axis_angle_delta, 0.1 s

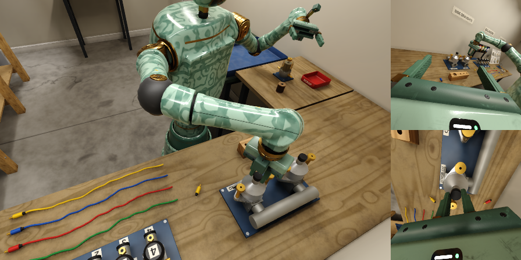R 576 -269 177, 0 2 -100, 100 6 0, 25. L 379 326 333, 63 -78 -7, -76 -63 16, 110. Base. Camera 656 -627 701, -47 49 -74, 70 71 3

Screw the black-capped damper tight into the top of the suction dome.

right position: 0.0 -0.1 0.0; rotation: 0.00 0.02 -1.00 30.6; gripper: 2.3
left position: 0.0 0.0 0.0
base: 0.0 0.0 0.0
